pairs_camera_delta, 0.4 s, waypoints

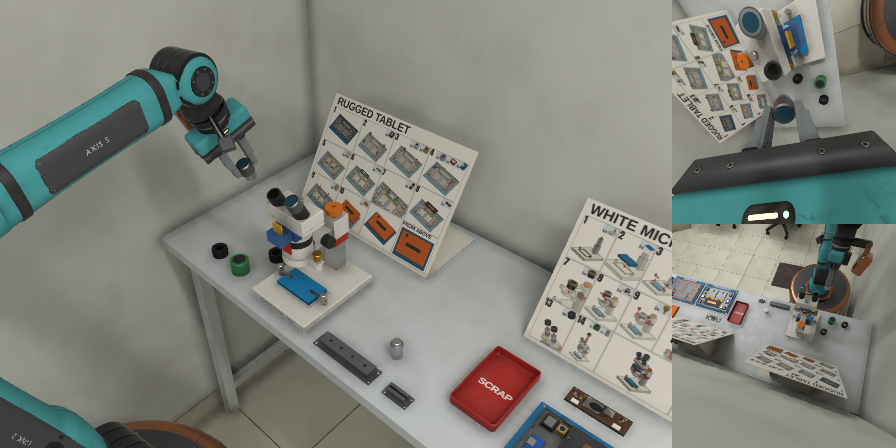R -173 -111 1116, 30 54 79, -72 67 -19, 29. Base. Camera 934, -3 -78 -62

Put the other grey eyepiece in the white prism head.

position x=+25 y=+15 z=-14 rotation rx=-0.8 ry=-2.4 rz=-7.1 grip=-5 | base forward=+0 left=+0 turn_left=+0.0
